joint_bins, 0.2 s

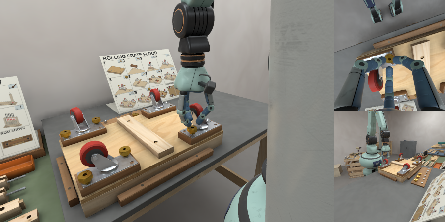R joints 8 6 143 3 24 -53, 266 -41 125, -1 0 -100, 75 66 0, 19, tips 0 -17 146, 16 9 146, -15 9 146. Torso joints 277. Base. Camera -81 286 352, 76 -53 -39, -59 -81 -5

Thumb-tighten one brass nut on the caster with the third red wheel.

128 128 128 127 128 56 24 128 131 128 126 127 128 128 128 128 128 128 128 128
